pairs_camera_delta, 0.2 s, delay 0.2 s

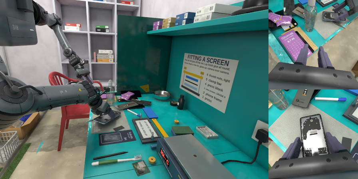R -155 141 806, 27 60 76, 88 17 -44, 77. L -332 -46 1051, 58 80 -17, -56 24 -79, 32. Base. Camera 1185, 4 -95 -31

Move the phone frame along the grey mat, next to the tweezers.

R: position x=+7 y=+23 z=-14 rotation rx=+3.4 ry=+19.5 rz=+4.4 grip=-10 | L: position x=+0 y=+0 z=+0 | base forward=+0 left=+0 turn_left=+0.0
